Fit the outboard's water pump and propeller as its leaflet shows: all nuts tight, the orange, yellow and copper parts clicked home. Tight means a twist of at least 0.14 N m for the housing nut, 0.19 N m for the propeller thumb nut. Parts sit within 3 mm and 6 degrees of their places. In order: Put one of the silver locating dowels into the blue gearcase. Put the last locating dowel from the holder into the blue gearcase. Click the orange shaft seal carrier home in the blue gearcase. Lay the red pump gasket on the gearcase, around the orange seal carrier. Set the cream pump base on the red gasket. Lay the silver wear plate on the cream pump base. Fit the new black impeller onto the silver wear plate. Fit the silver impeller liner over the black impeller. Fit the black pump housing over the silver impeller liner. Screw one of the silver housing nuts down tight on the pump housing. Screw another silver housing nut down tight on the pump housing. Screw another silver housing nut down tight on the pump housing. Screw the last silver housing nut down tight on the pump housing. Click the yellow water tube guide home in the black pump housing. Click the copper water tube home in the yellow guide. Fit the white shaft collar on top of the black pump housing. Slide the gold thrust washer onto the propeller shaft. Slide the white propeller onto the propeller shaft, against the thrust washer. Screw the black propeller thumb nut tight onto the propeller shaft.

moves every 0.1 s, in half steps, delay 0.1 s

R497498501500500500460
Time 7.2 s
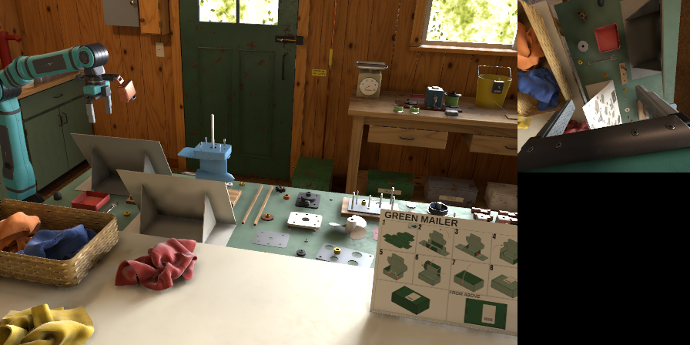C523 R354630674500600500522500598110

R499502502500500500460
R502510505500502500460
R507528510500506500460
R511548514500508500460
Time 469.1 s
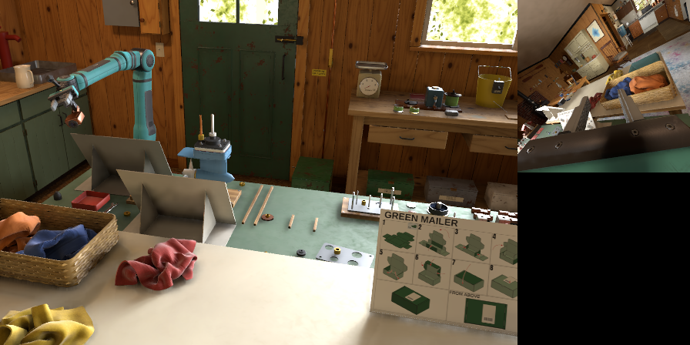C523 R301628701525511404408533479050

R447526481494476532500
R448536483494474532500
R453546488495472531500
R457556489496470529500
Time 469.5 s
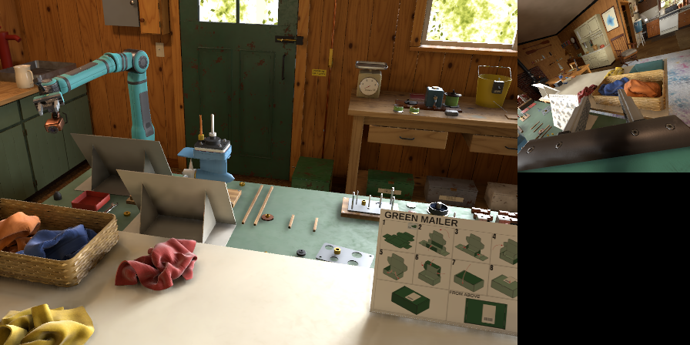C523 R291635698539515409408512463050

R459572493497468527500
R462586496495466526500
R467600500496466523500
R474612504498466519500
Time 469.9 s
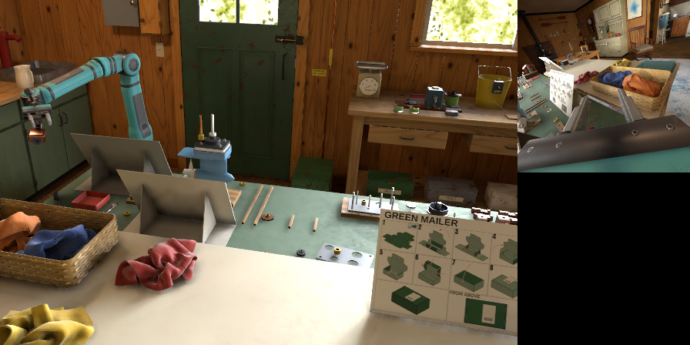C523 R284651697554521419417496444050

R483618508499468513500
R489620510500470509500
R496620514500474504500
R502622514504476502500
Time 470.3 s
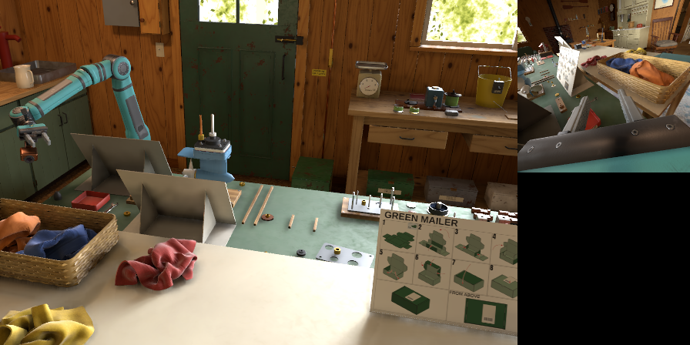C523 R281673698567524430430490429050

R506622516504480500500
R510620516505482498500
R515616516506486496500
R516608514507488494500
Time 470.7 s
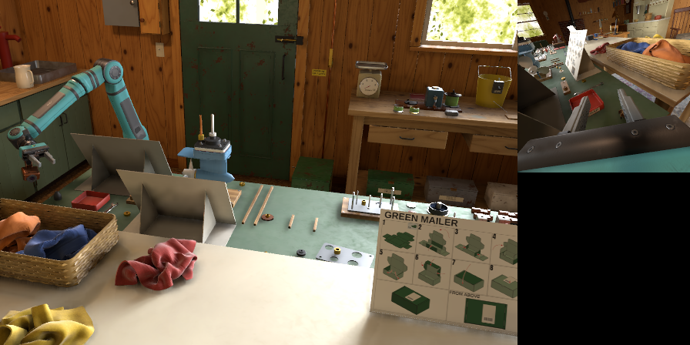C523 R282697701575525439439493421050

R516596514506488496500
R513582510504490495500
R511568509503492497500
R509554509503494497500
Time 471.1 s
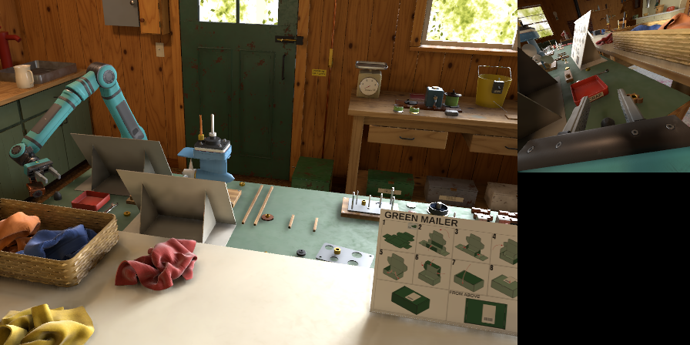C523 R284713703580524445444498417050

R507540508
R506526505503498499500
R505512502
hold
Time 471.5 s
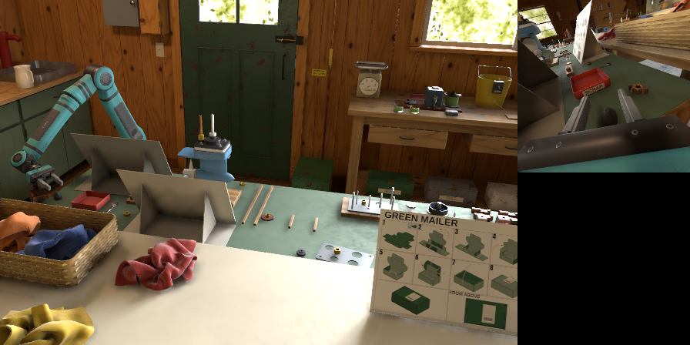C523 R285720704581524447445500416050

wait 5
R503498499
hold
hold
hold
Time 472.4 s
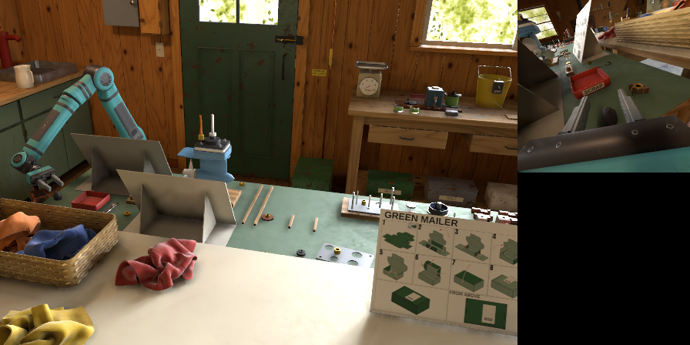C523 R286720703581524447445500416050

R504508502
R504518500
R504530500500498500500
R504536500
R504538500
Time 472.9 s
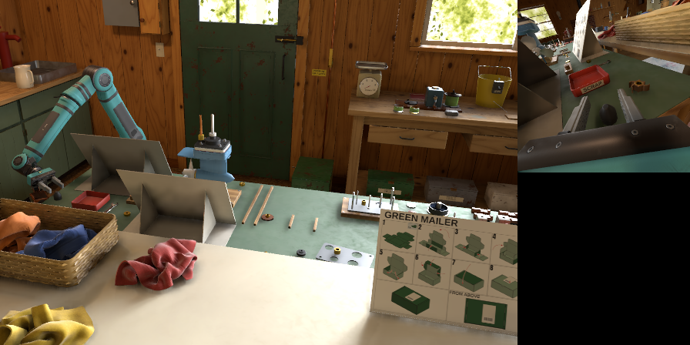C523 R286724703582524447446500416050

R504536500
R502532501
R501526503
R501514503
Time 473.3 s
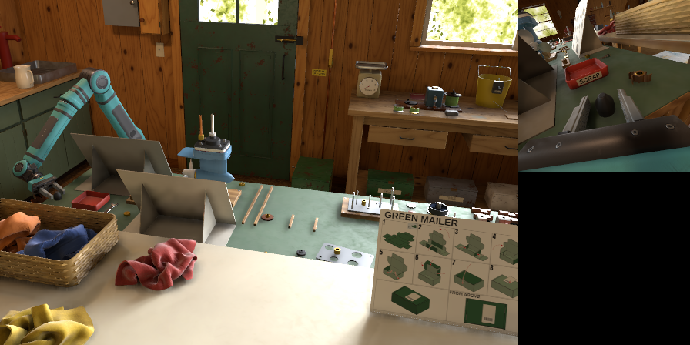C523 R286731703582524448446500416050

hold
R502498501500500500500
R502496501500500500473
hold
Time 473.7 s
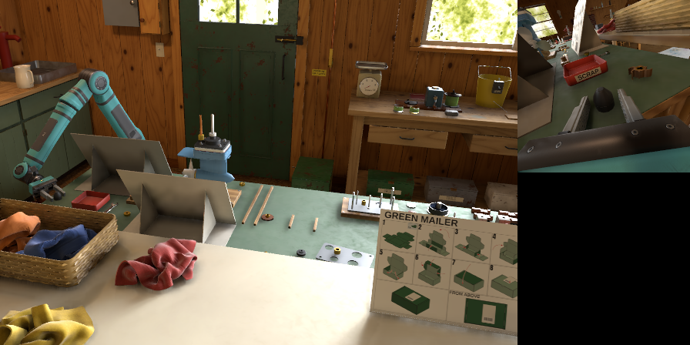C523 R286733703582524448446500416050

hold
hold
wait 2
R502488501
R502476501
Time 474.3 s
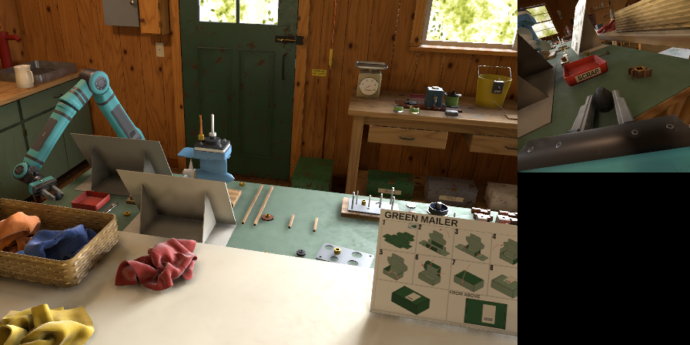C523 R286732703582524448446500416032

R502458495504502502500
R502446486510506502500
R500440467518514504500
R496438450525522503500
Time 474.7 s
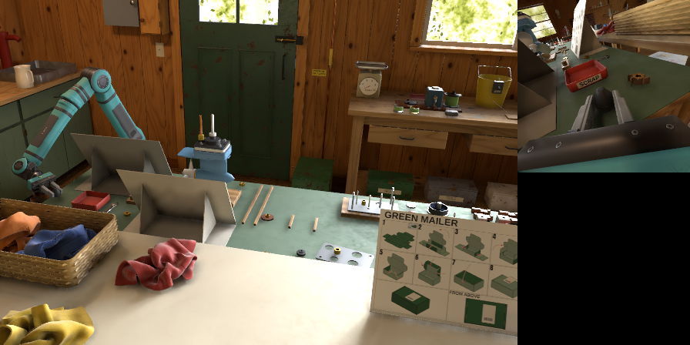C523 R286725701580527447444503417032

R492434439528526502500
R490430434528530502500
R488426433526534501500
R488420433524536500500
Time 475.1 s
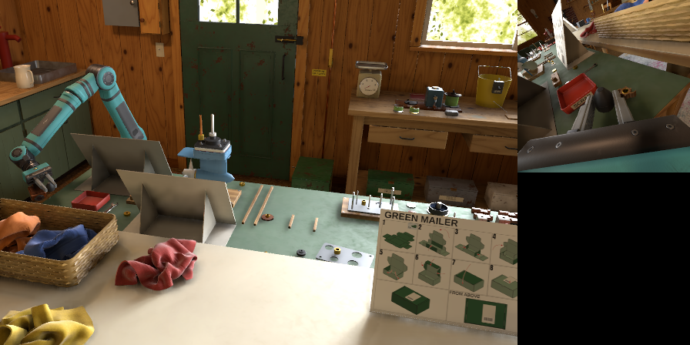C523 R284713689570538440431517430032

R489420436521538496500
R490418439518540495500
R494418445514540493500
R498416451513542491500
